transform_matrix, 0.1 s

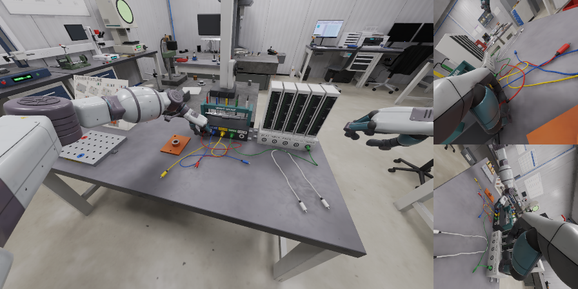R 655 -304 263, 53 2 -85, 26 95 18, 9, tips 24 37 133, 26 79 135, 8 54 93. L 850 274 24, 19 -15 -97, 3 99 -15, 0, tips 25 -44 133, 27 -71 135, 9 -56 78. Base. Camera 216 22 534, 73 20 -65, 26 -96 0
right matrix: -0.810 0.256 0.528 0.655 0.311 0.950 0.016 -0.304 -0.498 0.177 -0.849 0.263; gripper: 0.009; thumb: 0.024 0.037 0.133; index: 0.026 0.079 0.135; middle: 0.008 0.054 0.093
left matrix: -0.982 0.030 0.188 0.850 0.001 0.988 -0.152 0.274 -0.191 -0.149 -0.970 0.024; gripper: 0.000; thumb: 0.025 -0.044 0.133; index: 0.027 -0.071 0.135; middle: 0.009 -0.056 0.078
base: 0.000 0.000 0.000

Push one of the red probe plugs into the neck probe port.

right matrix: -0.810 0.256 0.528 0.655 0.311 0.950 0.017 -0.304 -0.497 0.178 -0.849 0.263; thumb: 0.024 0.037 0.134; index: 0.027 0.079 0.136
left matrix: -0.982 0.030 0.188 0.854 0.001 0.989 -0.151 0.275 -0.191 -0.148 -0.970 0.024; thumb: 0.027 -0.054 0.128; index: 0.029 -0.060 0.129; middle: 0.009 -0.056 0.079
